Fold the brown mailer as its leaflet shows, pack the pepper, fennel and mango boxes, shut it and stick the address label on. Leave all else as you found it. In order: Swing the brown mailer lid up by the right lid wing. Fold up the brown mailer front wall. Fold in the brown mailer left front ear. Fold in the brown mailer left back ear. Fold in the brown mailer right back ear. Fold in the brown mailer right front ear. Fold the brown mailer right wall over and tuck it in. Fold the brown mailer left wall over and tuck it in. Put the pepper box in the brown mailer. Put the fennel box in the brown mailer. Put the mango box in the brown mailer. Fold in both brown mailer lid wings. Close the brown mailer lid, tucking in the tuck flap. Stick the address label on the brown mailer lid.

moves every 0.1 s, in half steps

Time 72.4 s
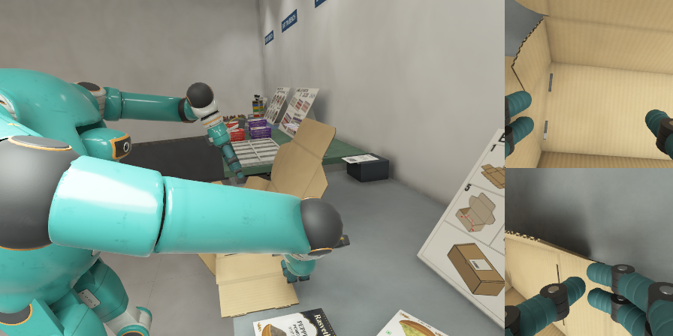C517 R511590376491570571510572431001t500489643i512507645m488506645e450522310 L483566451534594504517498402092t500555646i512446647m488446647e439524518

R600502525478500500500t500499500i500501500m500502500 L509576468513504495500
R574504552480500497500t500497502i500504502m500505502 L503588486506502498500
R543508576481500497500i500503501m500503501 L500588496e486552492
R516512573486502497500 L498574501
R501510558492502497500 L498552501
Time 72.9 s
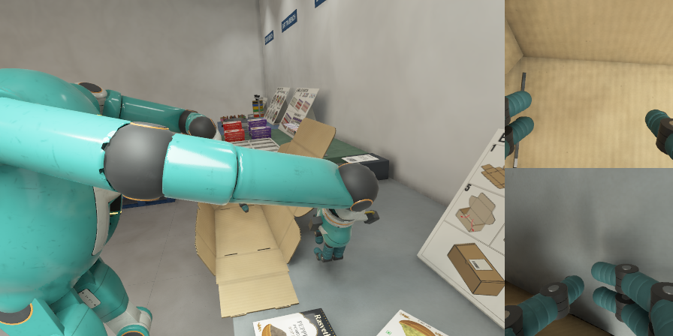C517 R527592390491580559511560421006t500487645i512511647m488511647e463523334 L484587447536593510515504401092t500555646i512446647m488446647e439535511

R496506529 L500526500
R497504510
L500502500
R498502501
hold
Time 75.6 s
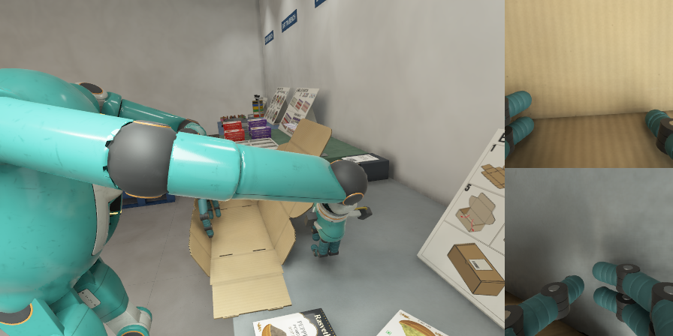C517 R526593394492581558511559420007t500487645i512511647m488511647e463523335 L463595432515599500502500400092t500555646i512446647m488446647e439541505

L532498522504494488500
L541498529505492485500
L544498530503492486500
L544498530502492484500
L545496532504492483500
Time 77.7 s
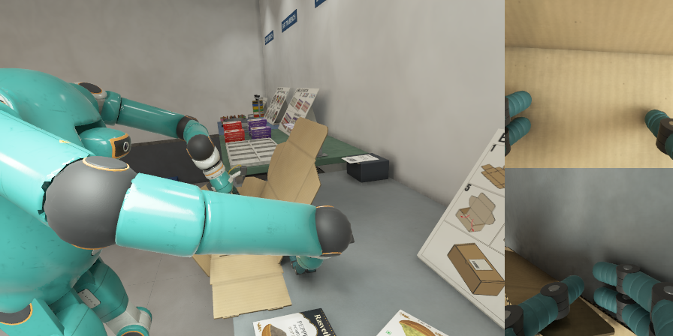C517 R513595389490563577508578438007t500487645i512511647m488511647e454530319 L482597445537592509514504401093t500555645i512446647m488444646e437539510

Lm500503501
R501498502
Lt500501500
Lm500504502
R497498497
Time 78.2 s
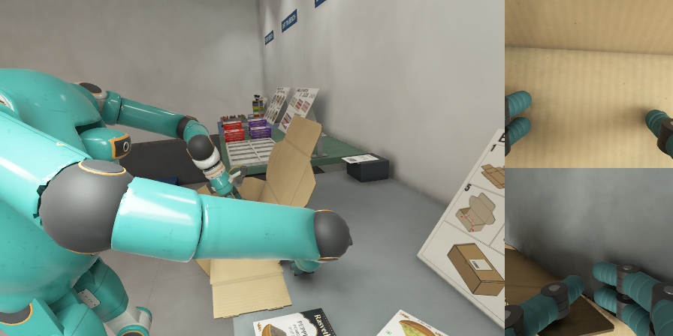C517 R512595389490562578507579439007t500488645i512511647m488511647e454530319 L482597445537592509514504401093t500555645i512446647m488444646e437539510

R489498494
R474494489499502498500 Lm500504502
R461490488501506497500
R453486495502508499500 Lm500505502
R452484504501508502500 Lt500500501
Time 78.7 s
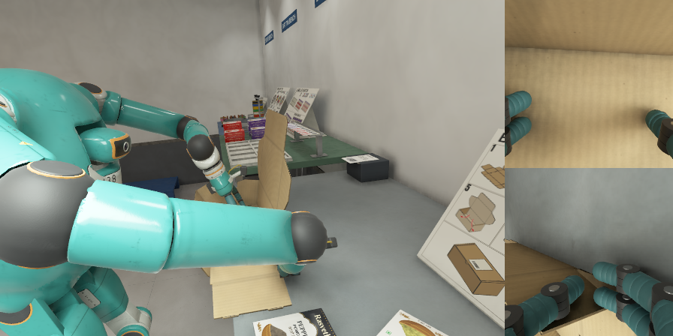C517 R504593387494562578506579439007t500488645i512511647m488512647e448527309 L482597445537592510514505401093t500555645i512446647m488445646e437539510

R456482515500508500500
R462482524500508500500
R469482531496510500500
R477484539490514502500t500499501 Lm500506501
R482490546487516501500t500498501e518452508
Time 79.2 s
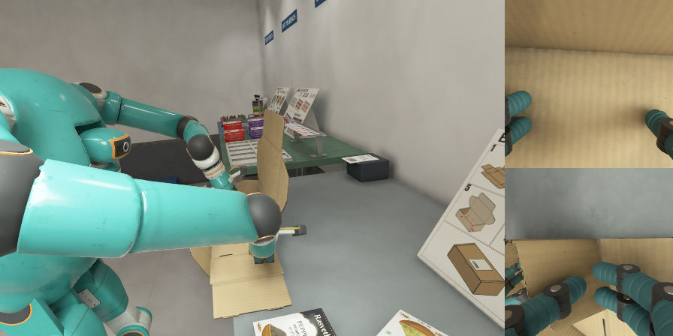C517 R494589393501565576499576435005t500489645i512511647m488512647e444519302 L482597445537592510514505401093t500555646i512446647m488445647e437539510

R486496551487518501500e527452519
R492502550490518502500t500497501e531456531
R499506546492516501500 Lm500506501
R503510542492516501500
R506514536493514503500t500497501
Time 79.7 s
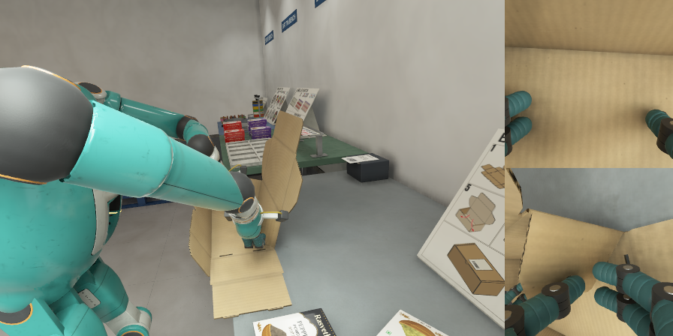C517 R492590406512572568488569429006t500488645i512511647m488512647e453507311 L482597445537592509514504401093t500556646i512446647m488445646e437539510

R512512530494510502500
R513512523t500498501
R508506510498502501500 Lt500499500m500507502
R498498490500500500500
R489488455504492499500
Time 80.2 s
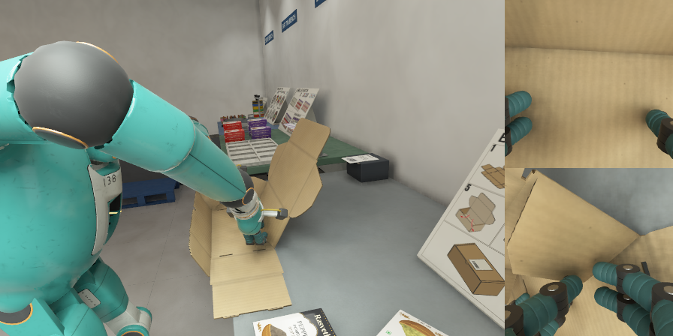C517 R493592409515574566484567428009t500486646i512511647m488512647e457503318 L482597445537592510514505401093t500556646i512446647m488445646e437539510

R483484423508484499500
R481488409508486499500t500501500 Lt500499500
R482494415 Lm500507501
R480502433502498499500t500502499
R475506447504496500500 Lt500499500
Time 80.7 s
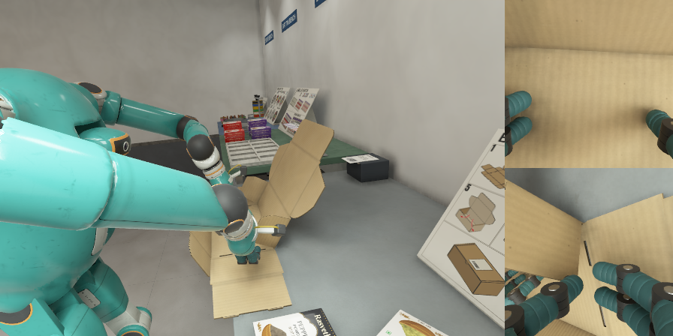C517 R488589388510570570491571430008t500487646i512511647m488512647e440510298 L482597445537592510514505401093t500556645i512446647m488445647e437539510

R465508439507494502500
R452510422509494501500 Lm500507501
R435510429506500500500e431482456
R420510445500506500500
R408510469492512501500 Lm500508502
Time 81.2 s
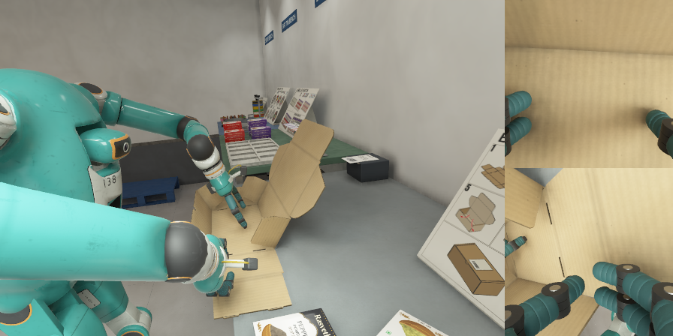C517 R472591371510567574491574434007t500488645i512511647m488512647e423507287 L482597445537592510514505401093t500556645i512446647m488445646e437540510

R403508493488518503500
R419512528498520501500 Lm500508502
R445518558512516497500
R470522566516510496500 Lt500498501m500508502
R490518558516506496500
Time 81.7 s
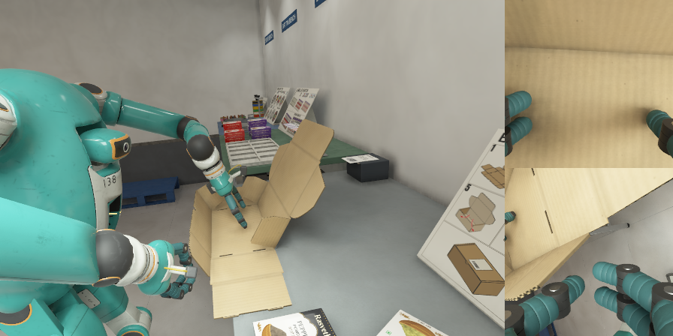C517 R454595379521565573482576437007t500488645i512511647m488512647e422504286 L482597445537592510514505401093t500556645i512446647m488445647e437539510

R499512537
R501506513504502499500 Lt500497501
R503500503502500499500 Lm500509501
hold
hold
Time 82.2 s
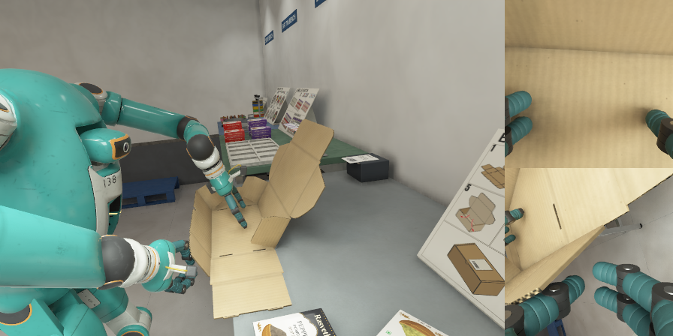C517 R453596384523561576482579441007t500488645i512511647m488512647e424508287 L482597445537592510514505401093t500556646i512446647m488445647e437539510

Lt500497500
hold
hold
R502504499
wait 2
R503500501 Lm500510501
hold
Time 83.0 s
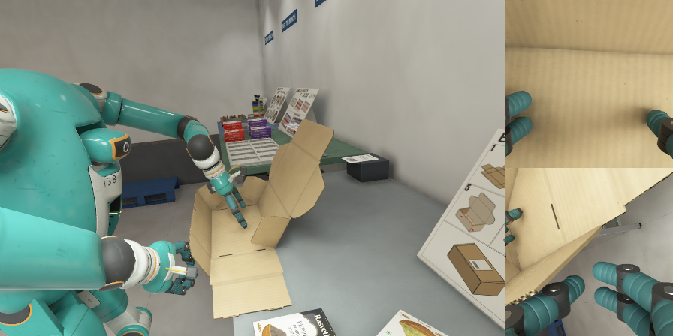C517 R453596384523561576482579441007t500488645i512511647m488512647e424508287 L482597445537592510514505401093t500556645i512446647m488445646e437539510

R508498499
R525494492
R541492488498498501500 Lt500496501
R549492489498490501500e482526492
R553490498500482500500e490536497
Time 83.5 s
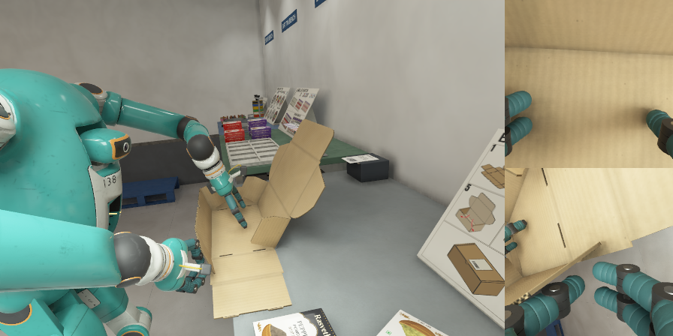C517 R461594382520562576484578440007t500488645i512511647m488512647e421512286 L482597445537592510514505401093t500556645i512446647m488445646e437539510

R552488505500478500500 Lm500510502
R549486515500476500500t500499500
R544486524501476502500 Lt500496500
R536486531498476501500t500498501
R528484538494478500500
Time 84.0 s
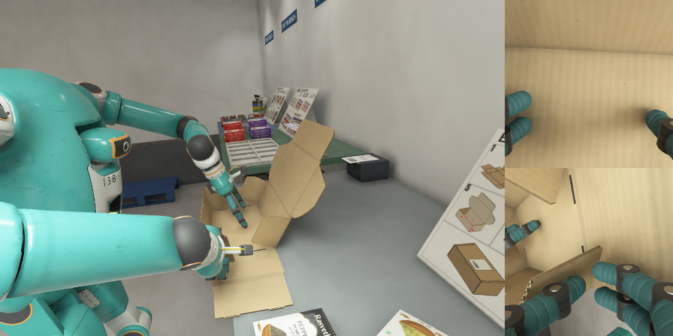C517 R472591386503562578498579438006t500489645i512511647m488512647e428519290 L482597445537592510514505401093t500555645i512446647m488445647e437539510

R520486546489480500500
R513492551487484499500t500497501 Lm500511502
R506500554487486499500
R500506549489488500500
R494510545489488500500
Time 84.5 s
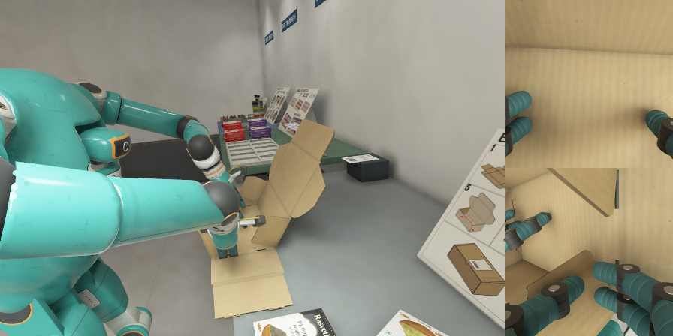C517 R474589399491570571509571431007t500487645i512511647m488512647e441520300 L482597445537592510514505401093t500555645i512446647m488445647e437539510

R491512536491490499500 Lm500511501
R488512530493492498500 Lt500496501
R489512526496494500500
R492510518 Lm500511501
R500504504498498501500
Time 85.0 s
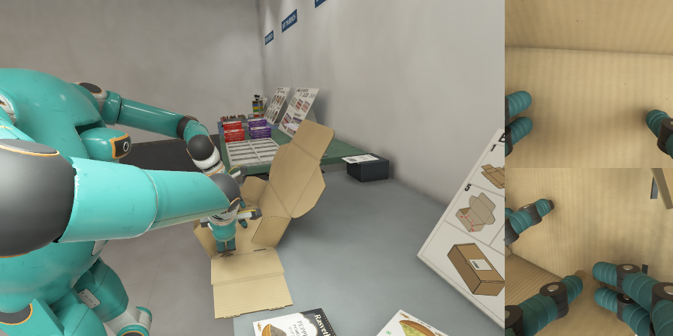C517 R471592407487574566514567428008t500486646i512511647m488512647e446522306 L482597445537592510514505401093t500556645i512446647m488446646e437539510

R509496484500502500500t500501500 Lm500511501
R526488451507508502500
R537486425512512502500
R541490417t500501500 Lt500495501
R533496427501502497500
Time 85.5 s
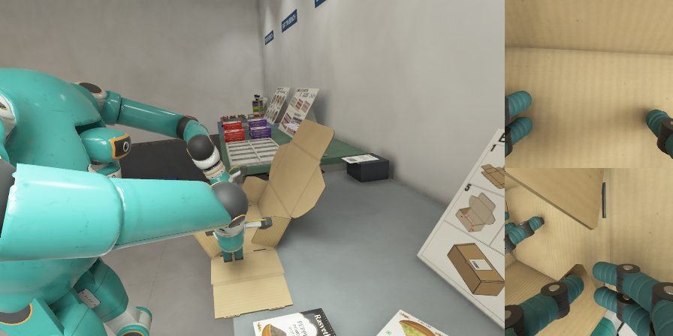C517 R478589393491571570510571430007t500487646i512511647m488511647e439520298 L482597445537592510514505401093t500556646i512446647m488446646e437539510

R517498450495502493500
R499498464490504485500 Lm500512502
R488496459484504476500
R487494449480506471500 Lt500495500
R485494446479506469500
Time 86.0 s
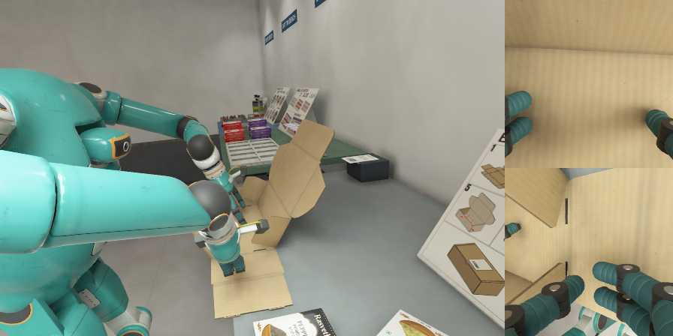C517 R478589380506578562518560422007t500488646i512511647m488511647e431511291 L482597445537592510514505401093t500555646i512446647m488445646e437539510

R483494446481504469500
R483496446481504469500
R482498449481502469500
R484502453483498468500
R484506455485494467500
